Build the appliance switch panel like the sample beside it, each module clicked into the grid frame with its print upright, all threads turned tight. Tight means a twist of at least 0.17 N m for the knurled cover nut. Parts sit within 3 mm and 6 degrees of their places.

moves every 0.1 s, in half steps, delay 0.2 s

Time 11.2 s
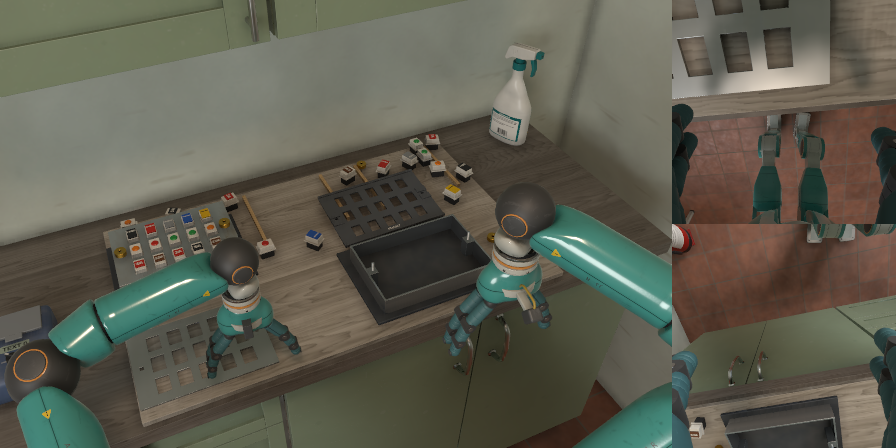C542 R556688401501600500403501476126t500425646i512574647m488574647e611653357 L459724420501600499597500524126t500575645i512426647m488426647e397676379

hold
L500490500
L500476500
L502458499
L502444499
L499438498
L499438498e513464490
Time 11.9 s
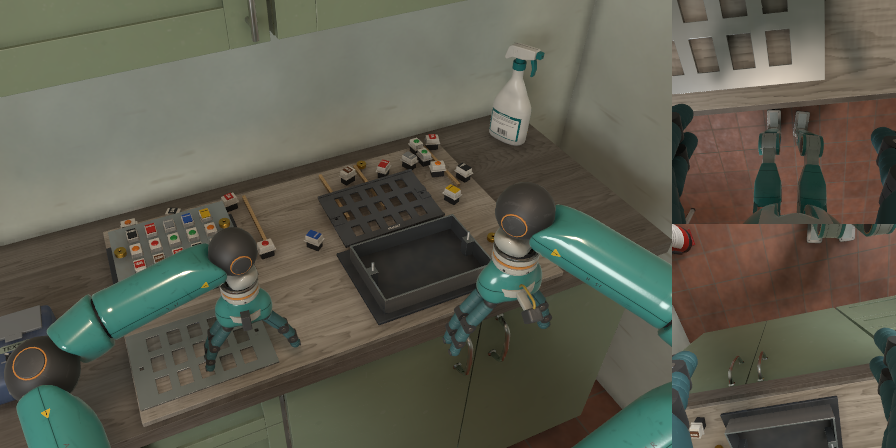C542 R556688401501600500403501476126t500425646i512574647m488574647e611653357 L459716420501600500597500524126t500575645i512426647m488426647e398673379

L500448500e514460488
L500462500e511468489
L500478500e506482493
L500492500
hold
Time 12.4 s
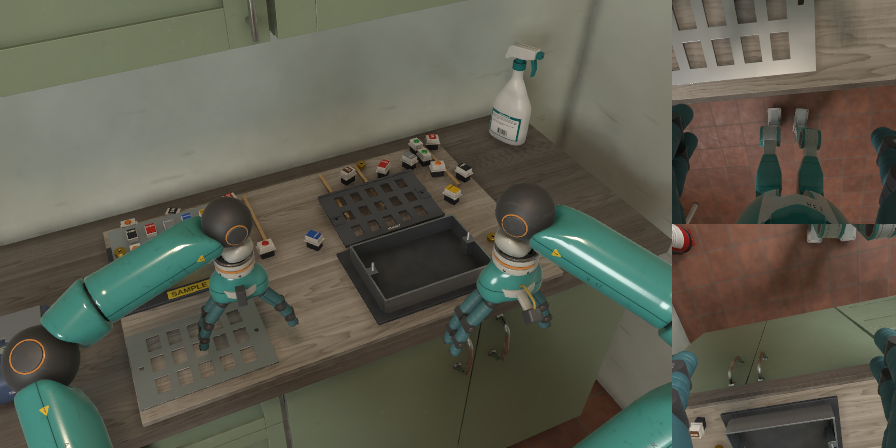C542 R556688401501600500403501476126t500425646i512574647m488574647e611653357 L459703419500600500597500524126t500575645i512426647m488426647e401665376

hold
hold
L500500500 B505497502
B513491505
B522485508
B531479510
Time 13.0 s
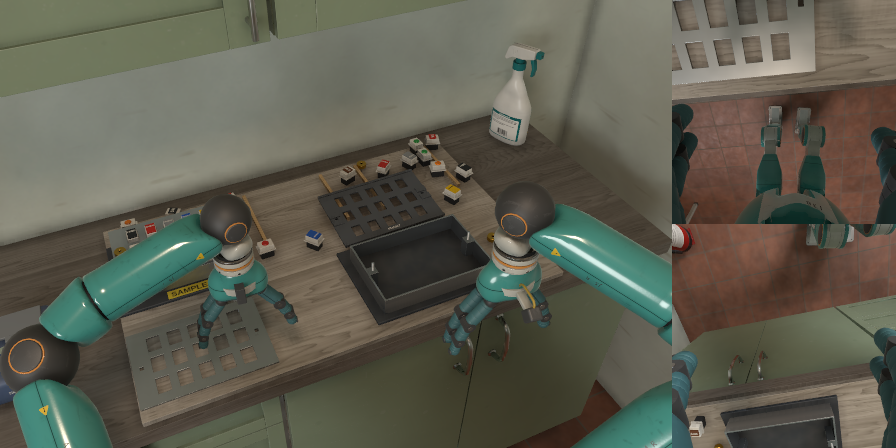C542 R556687403501600500403501475126t500425646i512574647m488574647e612653361 L459703421501600500597499525126t500575645i512426647m488426647e402664378

B538475513
B543471515
B547468516
B550467517
B551466518
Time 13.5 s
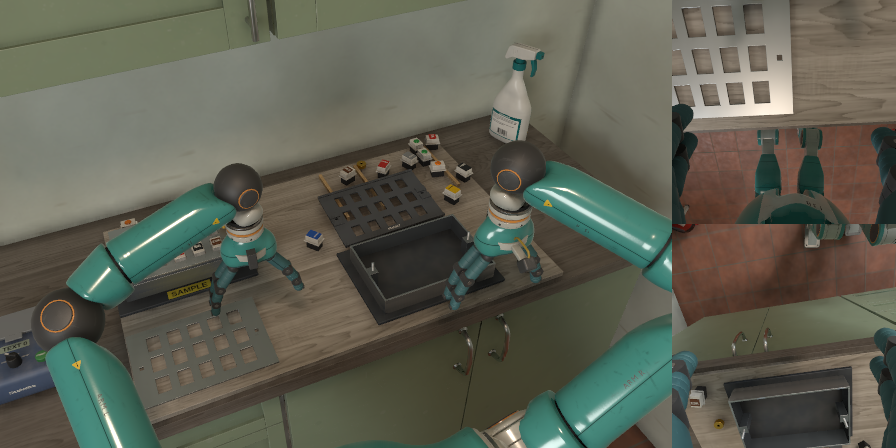C542 R560688431501600500405501470126t500425646i512574647m488574647e617653390 L462703443501600500595500530126t500575645i512426647m488426647e407665397

B551466518
B549468517
B546470516
B541473515
B534477513
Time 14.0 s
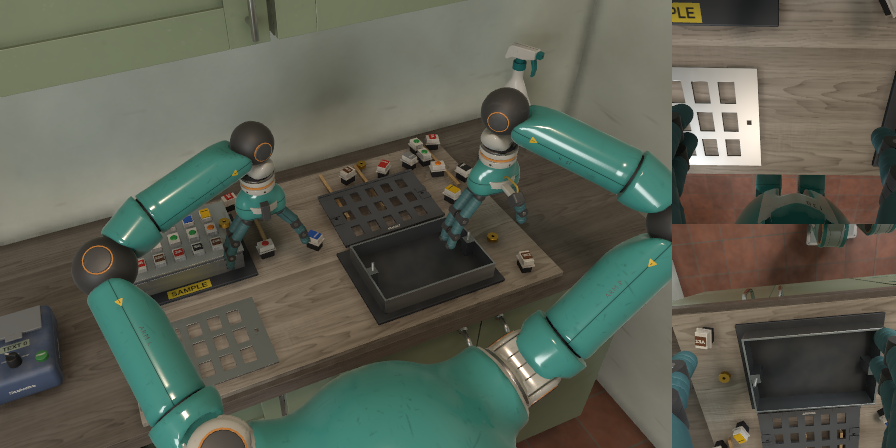C542 R562688466501600500407501464126t500425646i512574647m488574647e622653429 L463703472500600500593500536126t500575645i512426647m488426647e411665422

B527481510
B519487506
B510493503
hold
hold
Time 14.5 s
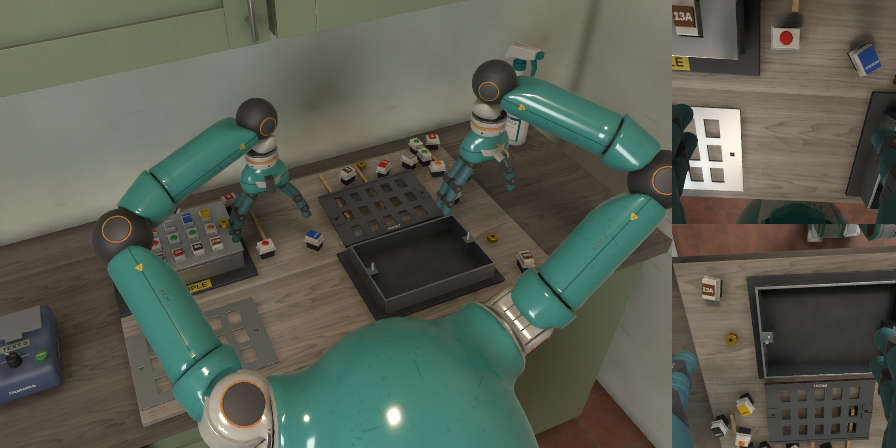C542 R562688483501600499408500461126t500425646i512574647m488574647e623653447 L463704486500600499592500539126t500575645i512426647m488426647e413665433

hold
hold
hold
hold
hold
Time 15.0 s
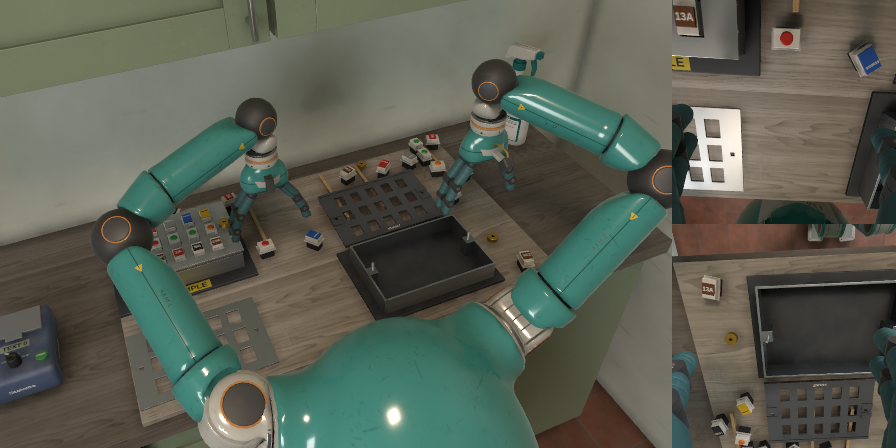C542 R562688482501600500408501461126t500425646i512574647m488574647e623653447 L463703485501600500592500539126t500575645i512426647m488426647e413665434

hold
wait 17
R518510501t500503500i500497500m500497500 L512502514501500497500t500497500i500503500m500503500
R536520505499500503500t500512500i500489500m500489500e533538508 L525502529t500488500i500512500m500512500
R551528510i500488500m500488500e541546501 L534504542502500495500t500488500i500512500m500512500
R558532509499500503500t500510499i500489499m500489499e540542486 L541504548504500494500t500490500i500511500m500511500
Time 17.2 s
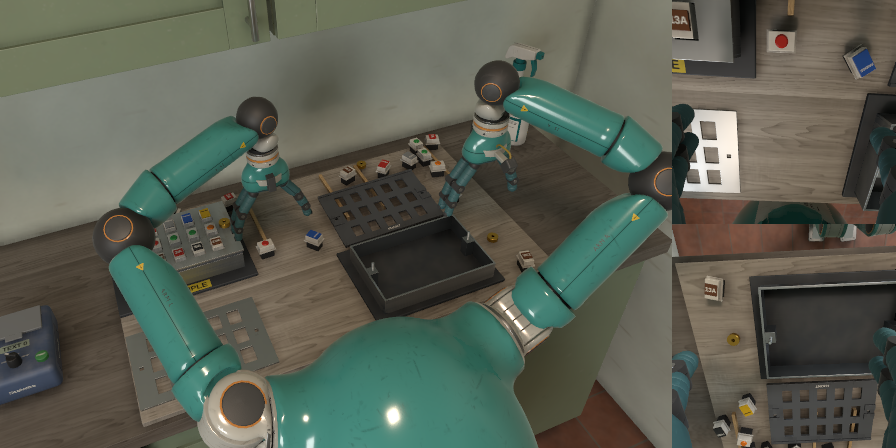C542 R566690483500600499408500461123t500429646i512569647m488569647e627657449 L466704488502600500592498539123t500571646i512431647m488431647e416665436

R559536508499500503500t500507499i500490499m500490499e532524457 L542504552503500492500t500493500i500511500m500511500
R564538509499500503500t500506500i500489500m500489500e522500426 L546504555504500490500t500494500i500511500m500511500
R571540510497500503500t500506500i500488500m500488500e517498424 L548504560504500490500t500494500i500511500m500511500
R568544524498502505500t500506500i500487498m500487498 L555504566506500489500t500494499i500511499m500511499
R558546542498502505500t500507500i500488494m500488494 L561508572507500486500t500493500i500511495m500511495
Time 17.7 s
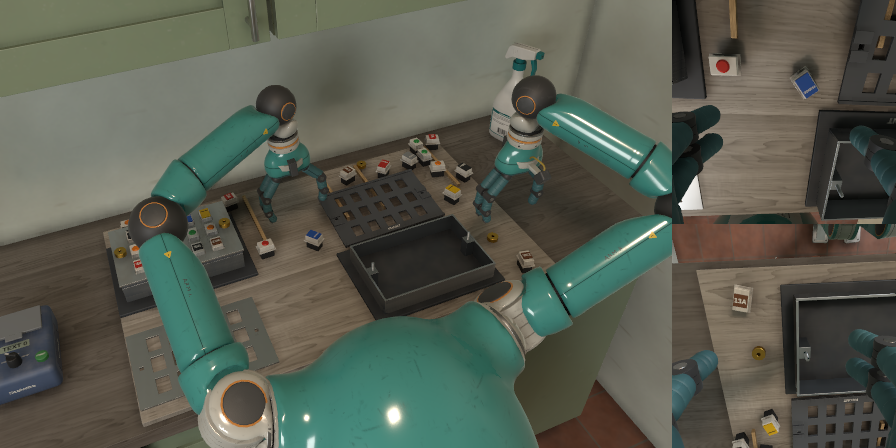C542 R583699486496600498408496461091t500443646i512551647m488551647e635663436 L478705503510599503592490539091t500557646i512449647m488449647e428667445

R515534559498500505500t500508500i500487488m500487488 L560514575507500486500t500492500i500512490m500512490
R463514573499500507500t500509499i500488486m500488486e495526595 L558524574506500487500t500491499i500513485m500513485
R437504579497500508500t500509495i500496493m500496493e489548629 L541544555506500489500t500491496i500507491m500507491
R433502579497500508500t500510492i500497495m500497495e480576644 L523564532506500489500t500491492i500503493m500503493
R433502574497502508500t500510489e466596645 L507560512t500491489i500501497m500501497
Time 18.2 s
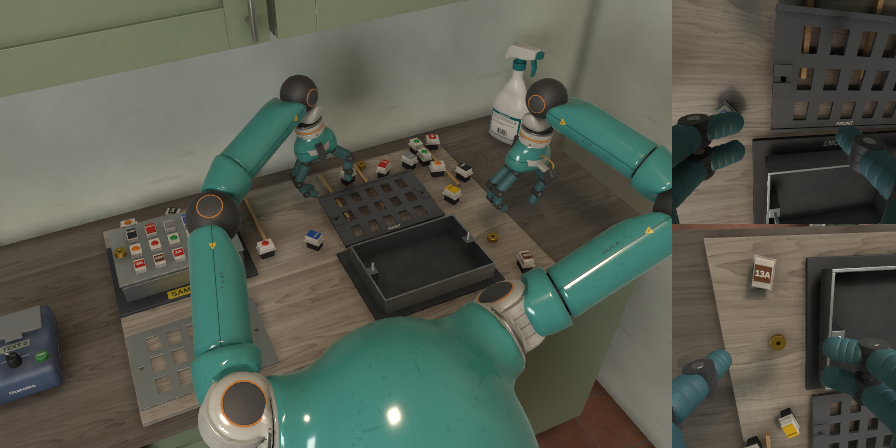C542 R582706502489599495409488461060t500455644i512532633m488532633e635670451 L493711522521597508590477538060t500545645i512468633m488468633e446673454

R436502571499502507500t500511491i500500499m500500499e447588631 L499542503502500495500t500489489i500499500m500499500
R437502573498500505500t500514497i500493497m500493497e435558606 L500524500t500486495i500507497m500507497
R433500574498500505500t500500499i500500499m500500499e430522582 Lt500500498i500501499m500501499
R429500576497500508500t500499496e429502565 Lt500501497i500500499m500500499
R432502577499500507500t500500498i500498500m500498500e429492554 Lt500500499i500502500m500502500
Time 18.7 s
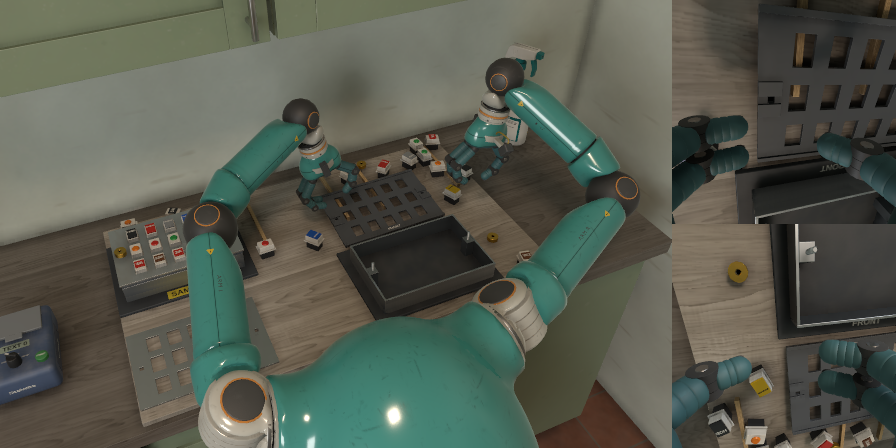C542 R564706522483598492409481462040t500471634i512528630m488528630e620688483 L494721524525596510589473537040t500529633i512471630m488471630e442679455

R434506576499500507500t500509497i500492498m500492498e433484542 Lt500490498i500508498m500508498
R434512576499500507500t500499499i500501501m500501501e431480536 Lt500501500i500500501m500500501
R449532561500500506500i500504501m500504501e450492526 Lt500503498i500496501m500496501
R470558538e485514510
R488566518500500504500 L500500500
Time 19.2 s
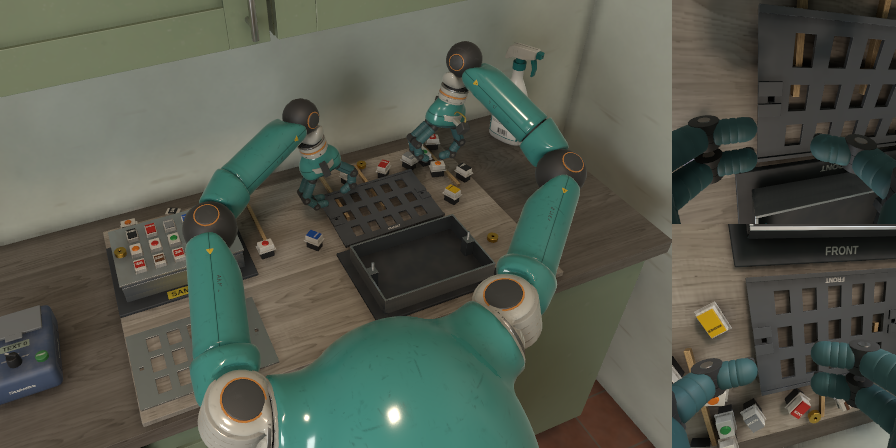C542 R546709542477597489411475463041t500470630i512528630m488528630e602684495 L494721524525596510589473537040t500530630i512472630m488472630e442679455

R498552505 Lt500501500
R500530500
hold
R500502500
hold
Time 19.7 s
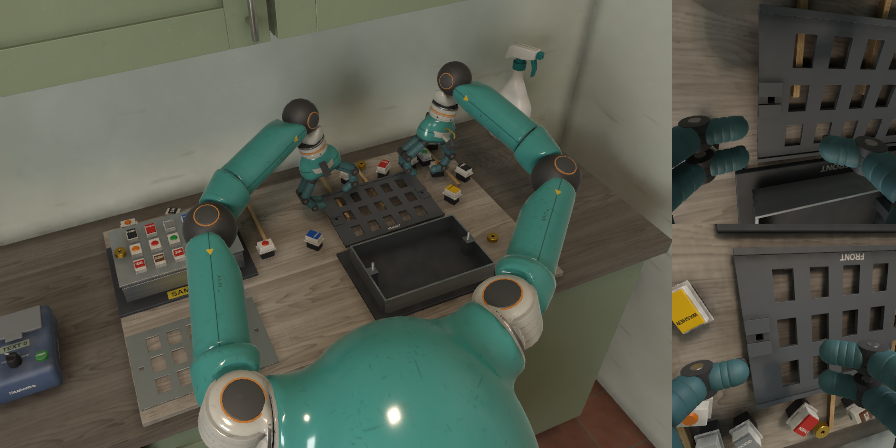C542 R544721544475596489411473463046t500468630i512531630m488531630e603689495 L494721524526596510589473537046t500532630i512469631m488469631e442679455

hold
R503512501 L501514504
R504530505 L505534507
R505548507501500502500 L506552510
R503558507 L505562513
R504556505 L504560509503502501500
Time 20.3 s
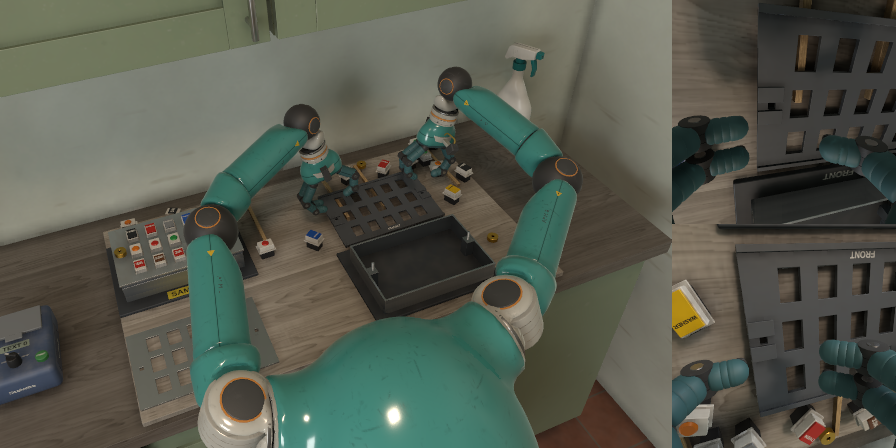C542 R545727545475596489411472463046t500468630i512531630m488531630e605691495 L495727525526596510589473537046t500532630i512469631m488469631e442683456

R501546502 L503550503
R500528500 L500532500
R500512500 L500514500
R500502500500502500500
hold
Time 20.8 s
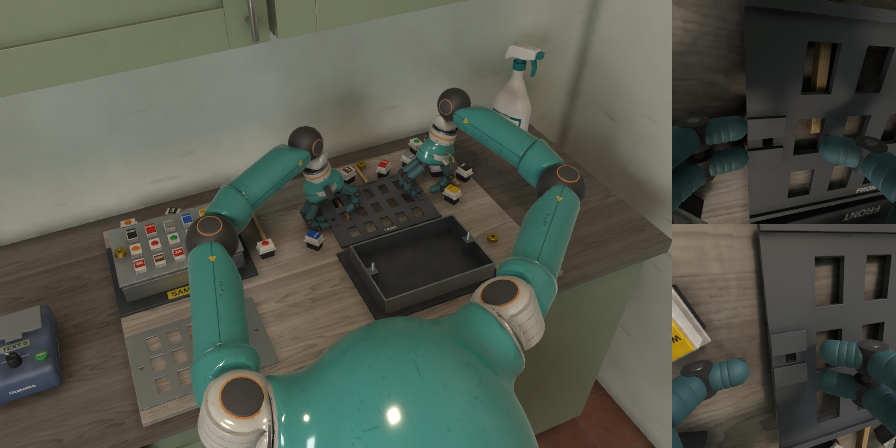C542 R545737546474596489412472463046t500468630i512531630m488531630e607695495 L495738526525596511589473536046t500532630i512469630m488469630e441689457

hold
R497500499 L503500503m500501500
R495500498 L508500503i500501500
R490500497 L512500504
R488500496 L515500505
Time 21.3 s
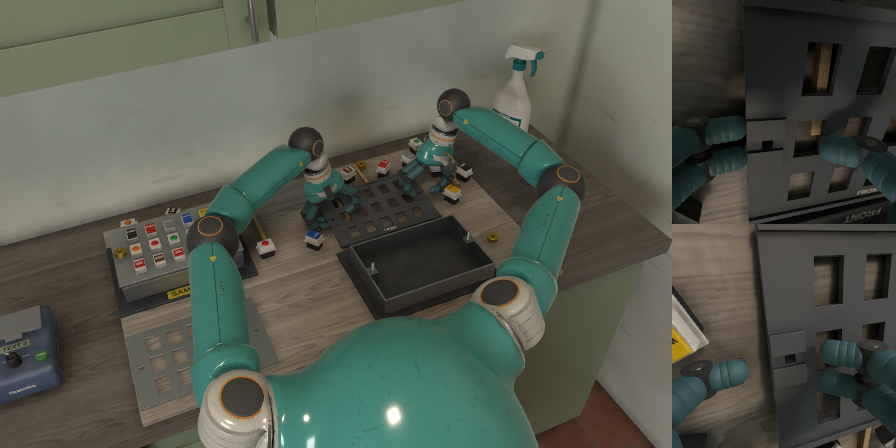C542 R545737545474596489411472464046t500468630i512531630m488531630e606695495 L496739526525596511589473536047t500532630i512468631m488468631e442689457

R487500494 L516500507
R487500494 L516500507
R487500494t500502499 L513498506
R487500494 L512500504m500503500
Rt500506499 L512500502i500504500m500505500
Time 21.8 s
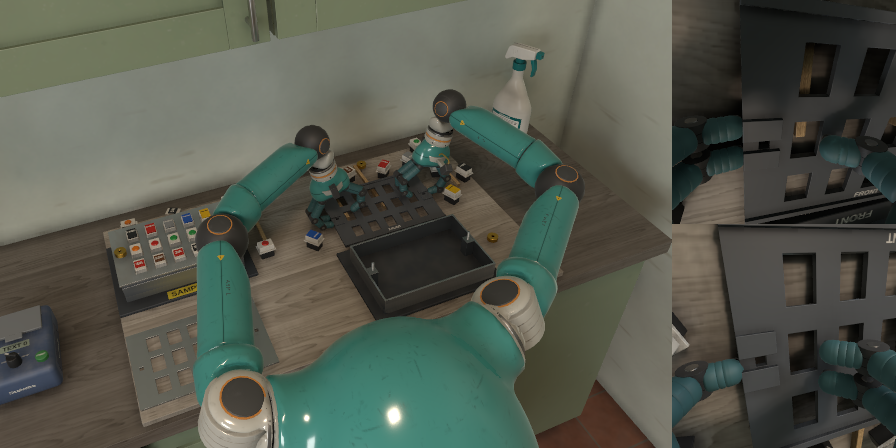C542 R542737544474596490411472464050t500463630i512531630m488531630e606695495 L499738528525596511589473536049t500532630i512466631m488466631e446689458

Rt500508499 Li500505500
R490502497t500509499 Li500506499m500507499
Rt500510498 Li500507499m500508499
Rt500511498 Li500508499m500509499
R490488496t500512498 L512488502
R487466494t500512498 L514468503i500509499m500510499
R486440493t500513497 L515438500i500509498m500511498
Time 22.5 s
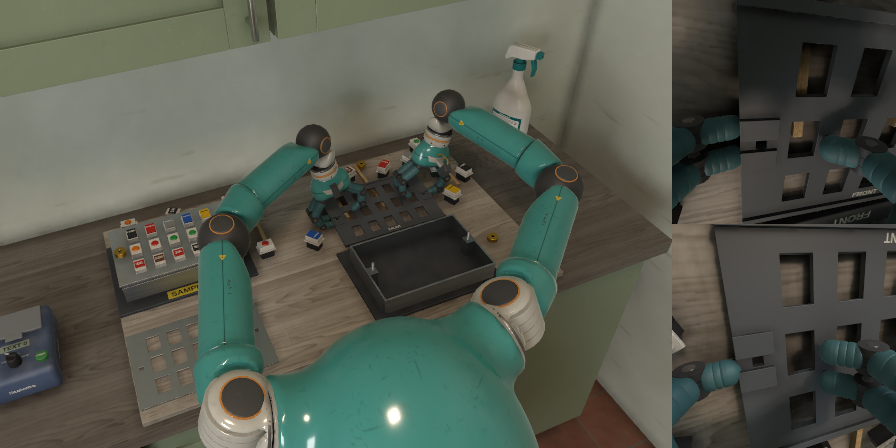C542 R542737544475596490411473464050t500463630i512531630m488531630e606695495 L499738528524596511589473536049t500532630i512466631m488465631e446689458

R487418488 L517416495499500498500i500510498m500512497
R493414471498498501500t500514497 L523412478499502496500i500511497m500513497
R503426447496496501500t500515497 L533422452497502497500i500512497m500514496
R511448425494496502500t500516496 L541444430i500513497
R517476409494498500500 L547472414497502497500m500515496
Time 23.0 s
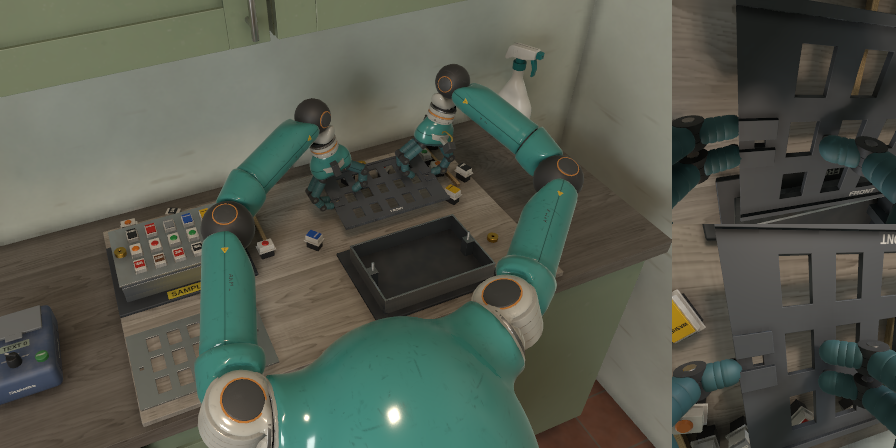C542 R544717539475596489411473464050t500464630i512531630m488531630e606688494 L501719523525596509589474537050t500532630i512465631m488464632e448678456

R519494402t500517496 L550490409i500514496m500516495
R521498401494498502500t500518495 L551496406497500497500e471480486
R520498399494498502500 L551496406494500496500i500515496m500517495e480480487
R520500399494496500500t500519495 L551496406i500515496m500517495e487480488
R519504402492496501500 L550498409497502497500
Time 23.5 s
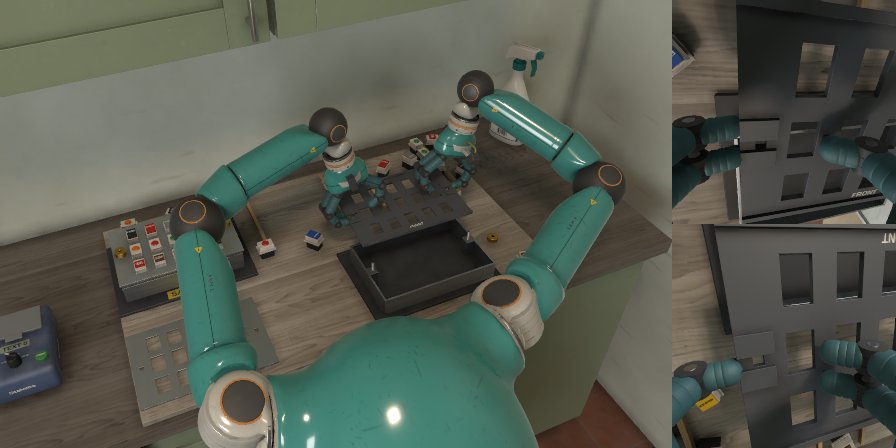C542 R553714515476596486410473466049t500464630i512531630m488531630e622684480 L510716498525597505589475538049t500532630i512466631m488465631e437673451

R518506405 L547502414497500497500i500516496m500518495
R512512422 L542508433497500497500i500516495m500518494
R501520448496498501500 L533516459i500517495m500519494
R493520473t500518496 L525514481
L518506497i500517495m500519494
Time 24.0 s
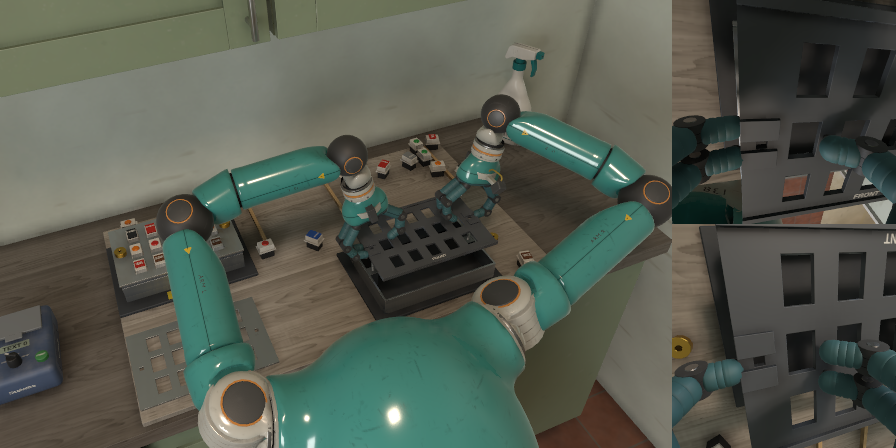C542 R561716496477596483410472466049t500464630i512531630m488531630e632679465 L517717479525597503589476539049t500532630i512467631m488466630e434670449

R484502491 L516498502500500496500
Lm500519495
hold
Li500516496
R483508494 L515504505
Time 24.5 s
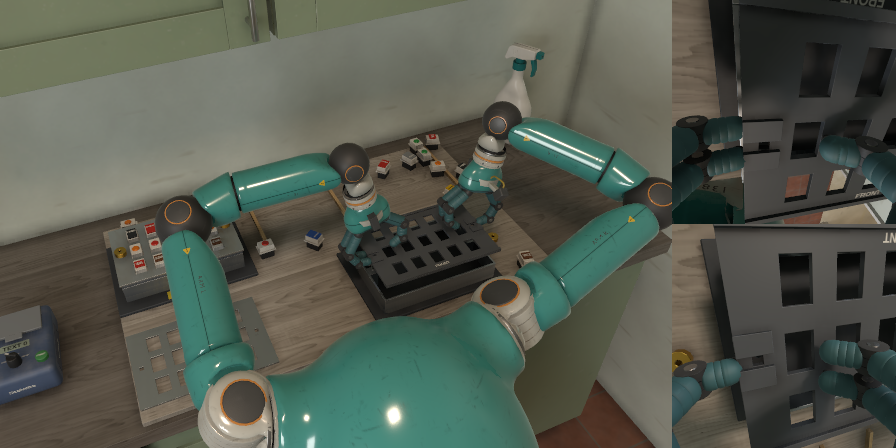C542 R561718494477596482410472466050t500463631i512531630m488531630e634679462 L517719477526597502589475539047t500532630i512468630m488468630e433671449

R479518496497496503500 L513514506499498498500i500516496
R477518496t500520494 L511512506m500518495
R481510495 L513504506
hold
hold
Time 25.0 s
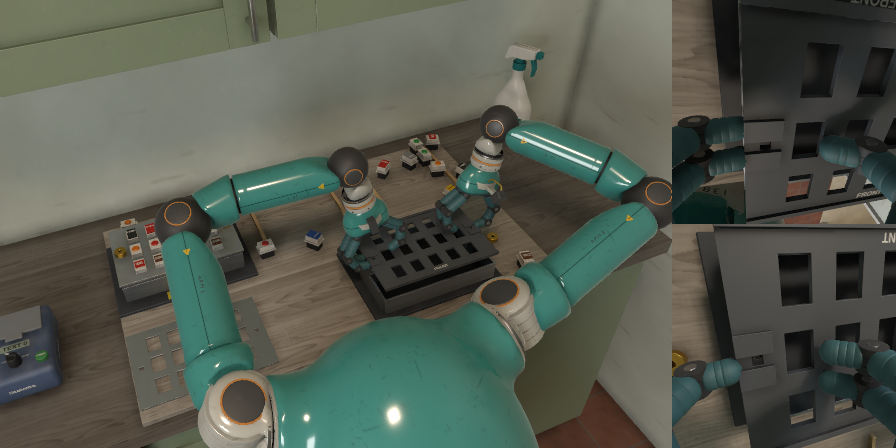C542 R560721495477596481411472465050t500463631i512531630m488531630e633679463 L517722477525597501589476540046t500532630i512469630m488469630e433672449

L517496506
hold
R482502492 L516498507
L516500507500498496500i500514496
R483506494 L516502507i500514497
R483510494 L516506507
R482512492 L516508507
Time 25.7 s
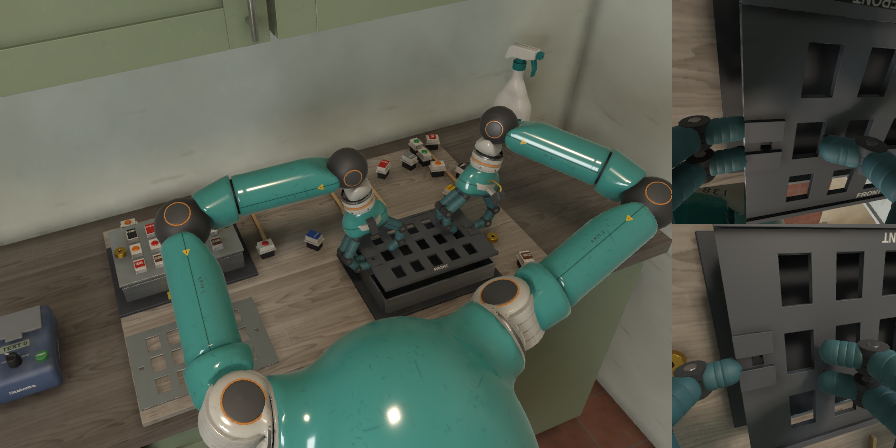C542 R560721495477596481411472465050t500463631i512531630m488531630e633679463 L517722477526597501588476541046t500532630i512469630m488469630e432673450

R482512492 L517508506m500517496
R484510491t500521493 L517506506m500517495
Lm500517495
hold
R482500492499498503500 L517496504
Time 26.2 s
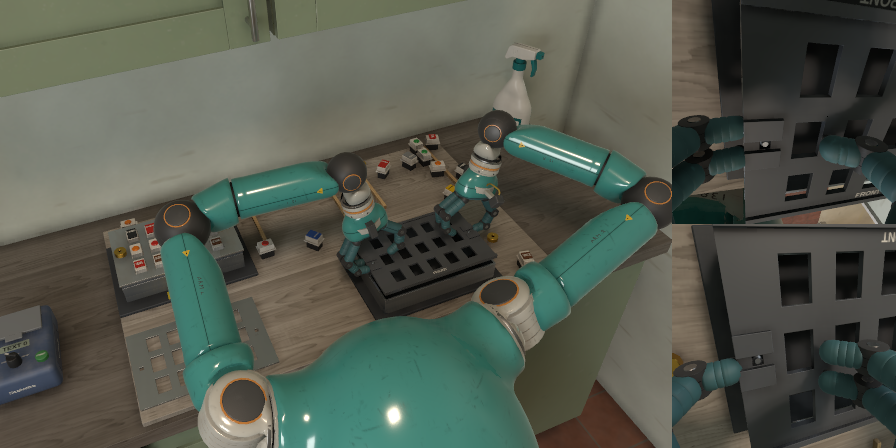C542 R560724495477596481411472465050t500464631i512531630m488531630e634679463 L516725477526597501588476541046t500532630i512469631m488468631e432674450

hold
hold
R484502493 L517498506i500514496
R484514493 L517508506m500517494
R484524491 L517518506
R484520491 L517516506i500514495
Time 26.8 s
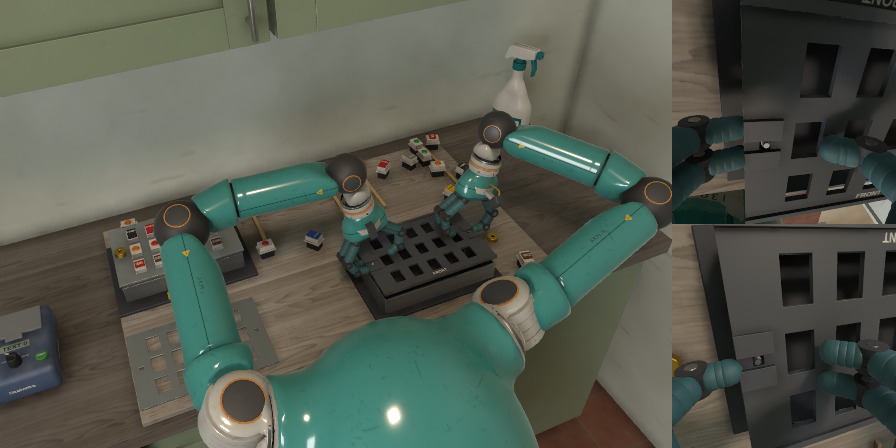C542 R560724495478596481411472465050t500464630i512531630m488531630e634679463 L516725477526597501588476541046t500532630i512469631m488468631e432675450

R484512493 L515508505503500497500m500517494
R497508497 L504506500
R510506503 L492504497i500512498
R515500505 L484498493i500510499
R516492507t500511497 L484492491i500506500m500509497
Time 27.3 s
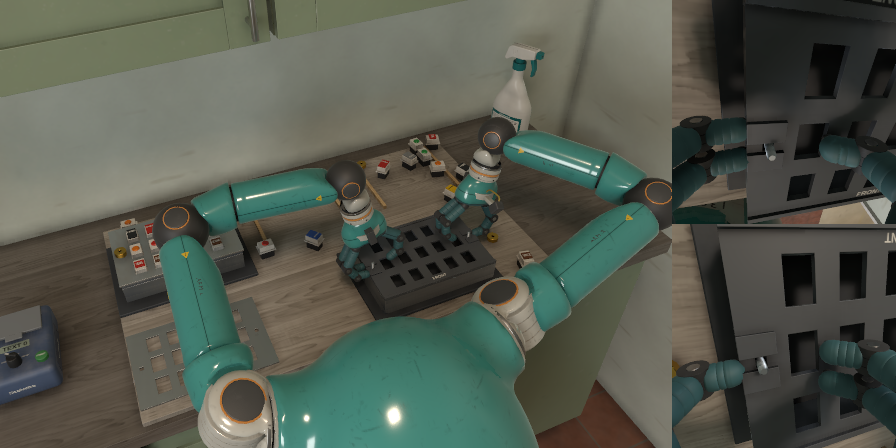C542 R561728495477595481411471465043t500470628i512531630m488531630e634679461 L515729476527596502588475541041t500532630i512474628m488473629e429676450

R512478504t500505499 L487478494i500501501m500504499
R507466501t500500501 L492466497i500493503m500499501
R504460500t500496501 L495460498i500489503m500490504
R503456501t500493502 L497456499i500490502m500487504
R500444500t500490502 L500442500m500489503e509468490
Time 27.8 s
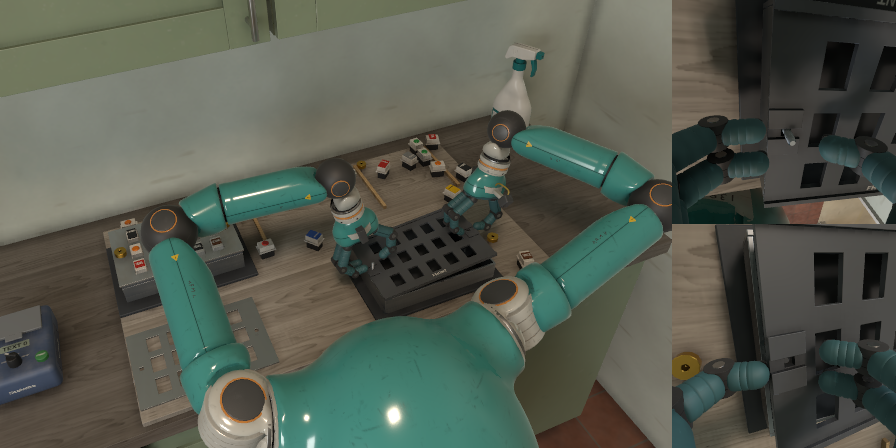C542 R564724496476595480411471465032t500482626i512531630m488531630e635678460 L512724475528596502588474540034t500532630i512479629m488483626e427674448

R500434500t500490502 L500434500e510464487
R500444500 L499442498m500497501e509472490
R500460500t500496501 L499460498e509482494
R500480500 L500480500e506490498
Le502496499
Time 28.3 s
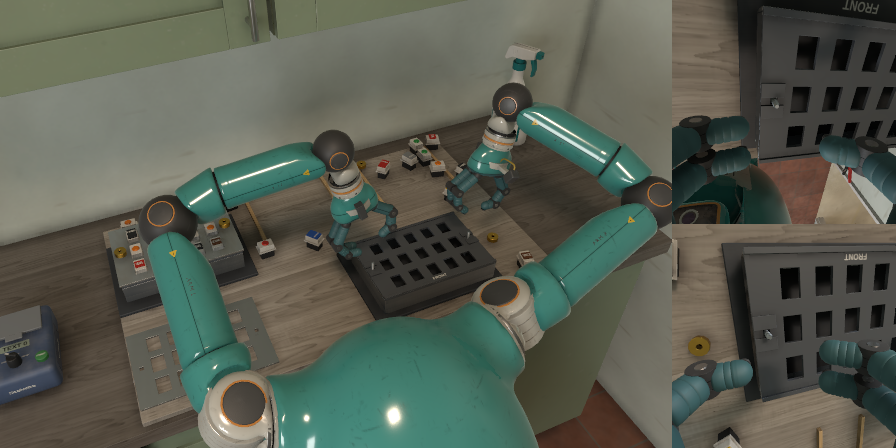C542 R565708497477595480411471465045t500469629i512531630m488531630e633679465 L512708475527596502588474541045t500532630i512470630m488470631e429666445

L500500500
L500500500
hold
Lt500504505i500494505m500494505
Lt500514513i500481514m500481514
Lt500533516i500467516m500467516
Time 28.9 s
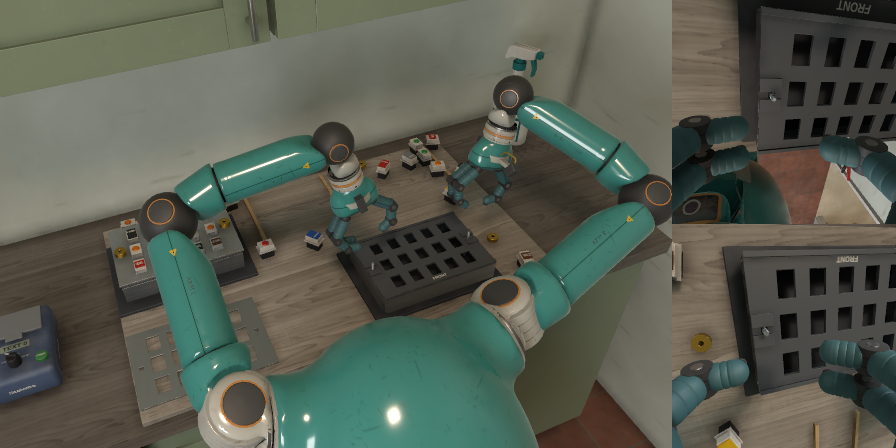C542 R565706497477595480411471465046t500468630i512531630m488531630e632679465 L512707475527596502588474541046t500532630i512469631m488469631e429666445

Lt500534511i500464510m500464510
Lt500525504i500476503m500476503
Lt500514499i500489500m500489499
Li500497500
hold
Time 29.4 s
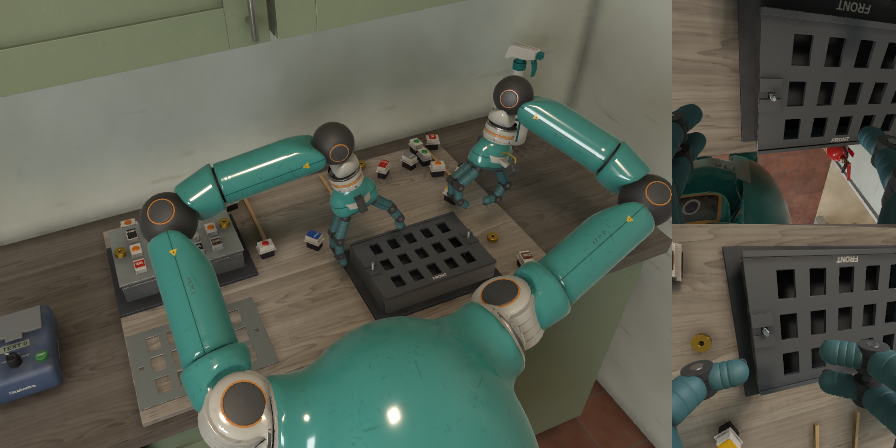C542 R565706497477595480411471465046t500468630i512531630m488531630e632679465 L512707475527596502588474541126t500571647i512428647m488428647e429666445

R502498499 L503500501
R517496495 L514502509500504500500
R535492490500498500500 L529504519503510501500
R558486483505492496500e521494457 L541504527509534507500
R575482478512486493500e525496445 L544504530516560513500
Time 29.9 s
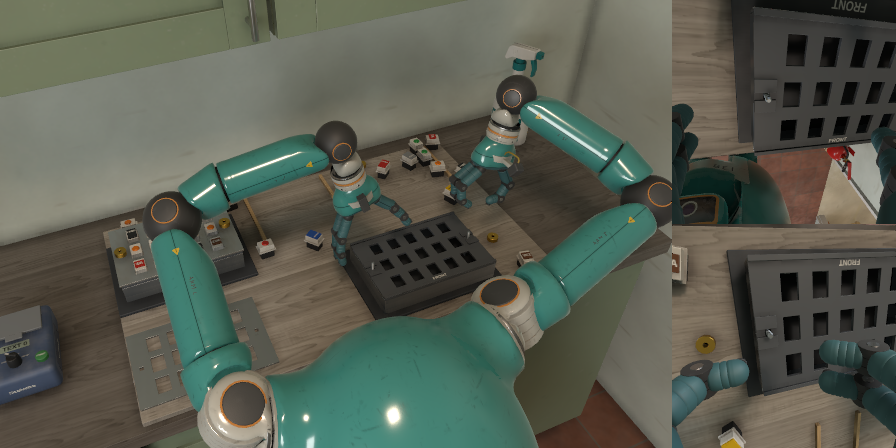C542 R568705496477595480411471464046t500468630i512531630m488531630e634678461 L515707477527596501589474537126t500575645i512426647m488426646e432666446

R585480475518476486500 L543504528517570515500
R588478473523470482500 L540504525515574516500
R583478475522470480500e516482427 L537504522512574514500
R573482477520472481500e510476423 L535506523512574513500
R556488484514480486500e503476436 L535506523510574513500
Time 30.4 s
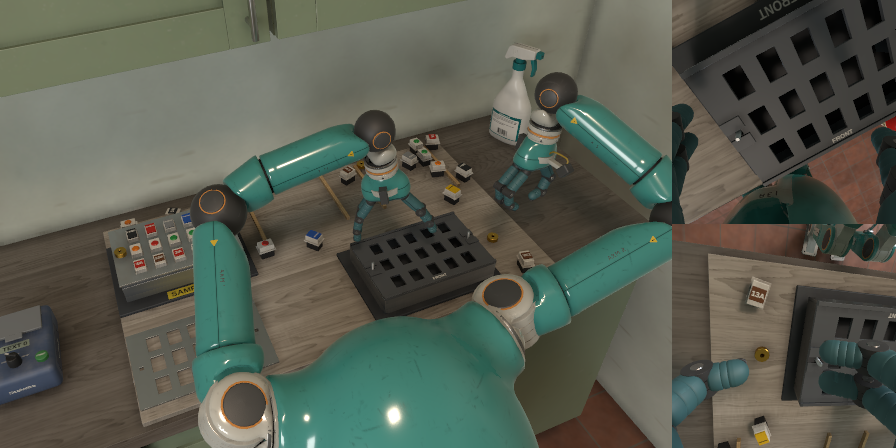C542 R591700490492599494419490442046t500468630i512531630m488531630e640675444 L526708484515599501595485474126t500575645i512426647m488426646e452668452

R537492490507488491500e498480453 L535506523508576514500
R519496494 L538510524506576515500
L536518524505572513500
R500500500500500500500 L526524516503560512500
L512526508501544508500
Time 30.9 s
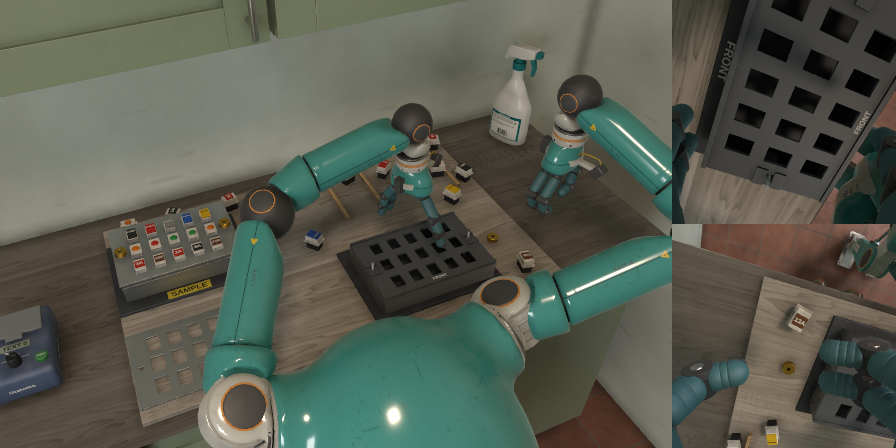C542 R600698487500600500425500433046t500468630i512531630m488531630e640671433 L535711490504600501561498421126t500575645i512426647m488426646e468670453

L505518502501524504500
L501506502
hold
hold
L500518500
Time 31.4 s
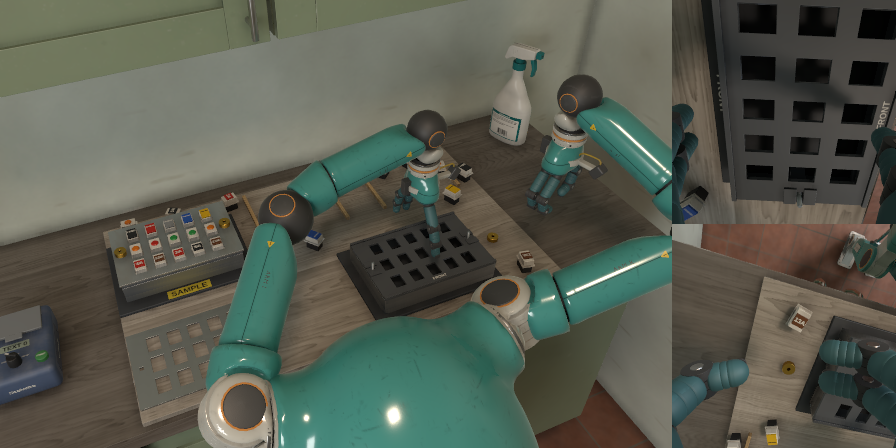C542 R600698487500600500425500433046t500468630i512531630m488531630e641672433 L537715492499600501538502407126t500575645i512426647m488426646e475673453

L500536500
L499542503499500498500
L499540503
L501532502
L500524500t500495500i500504500m500505500
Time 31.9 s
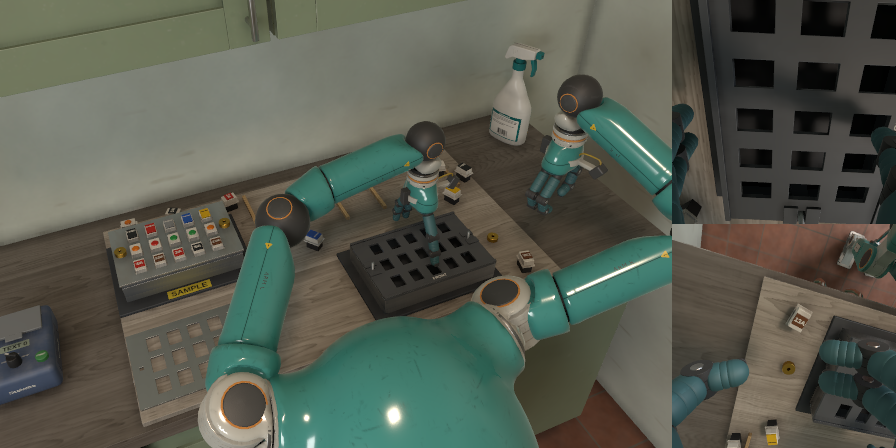C542 R600698487500600500425500433046t500468630i512531630m488531630e641672433 L537723492500600501538501407126t500575645i512426647m488426646e473677455

L500514500t500488500i500512500m500512500
Lt500489500
L500500500t500493502i500505501m500505501
Lt500482505i500512504m500513504
Lt500468504i500523505m500524505
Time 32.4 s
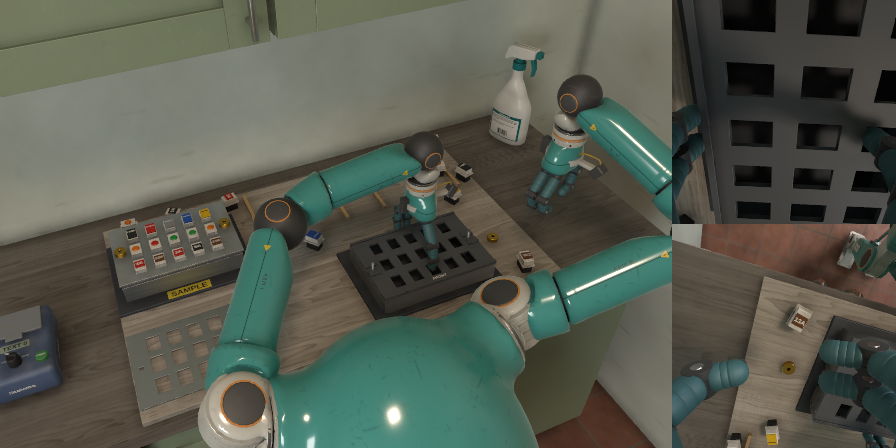C542 R600698487500600500425500433046t500468630i512531630m488531630e641672433 L537727492500600501538501407116t500567645i512434646m488434646e472679456

Lt500465502i500527504m500527504
Lt500464500i500528502m500529502
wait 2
L500498500
L500492500
L500484500
L500476500
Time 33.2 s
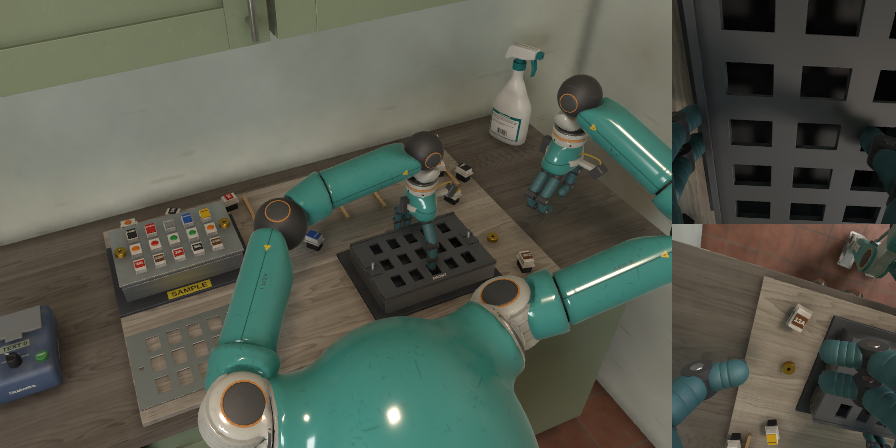C542 R600698487500600500425500433046t500468630i512531630m488531630e641672433 L537726492500600501538501407113t500565646i512435648m488435647e473678455

L500468500
L499462498
L500462496
L503466490
L504470483500498500500
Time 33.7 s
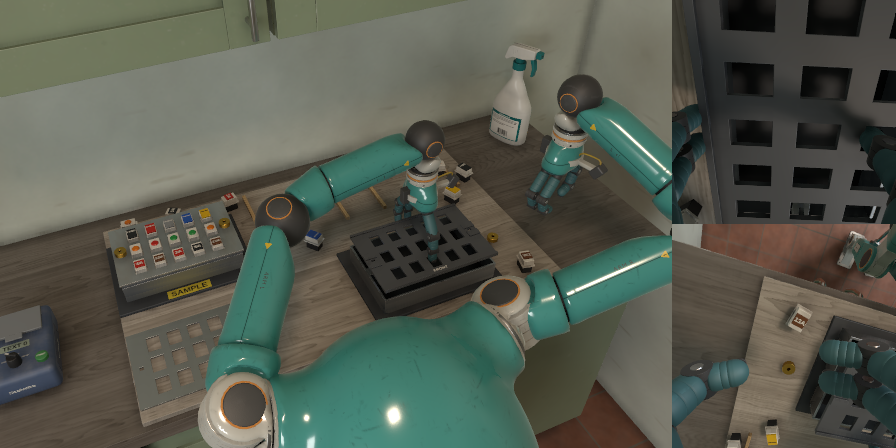C542 R600698487500600500425500433046t500468630i512531630m488531630e641672433 L537720492500600501538501407113t500565646i512435648m488435647e474675454

L503480480500486500500
L503490480500472500500
L502496484500458500500
L501498487499446498500
L502498488499440498500
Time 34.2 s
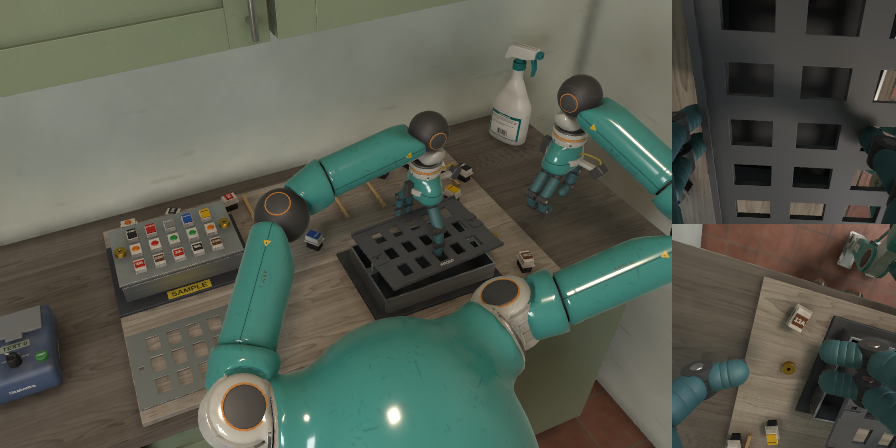C542 R600698487500600500425500433046t500468630i512531630m488531630e641672433 L538713487500600502551501414113t500565646i512435648m488435647e474671452

L503500490499438498500
L501500491499438498500
L501498491499440498500
L501498491500440500500e497484493
L501500491498438501500e499484492
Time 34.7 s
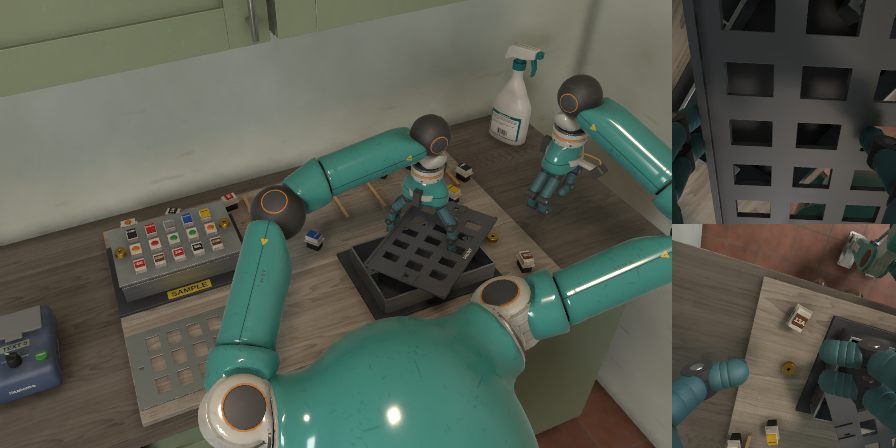C542 R600698487500600500425500433046t500468630i512531630m488531630e641672433 L538713485500600501587500450113t500565646i512435648m488435647e472669452

L503500490497438499500
L503498492499440498500
L501498493500440500500
L501500491500438500500
L501500491499438498500
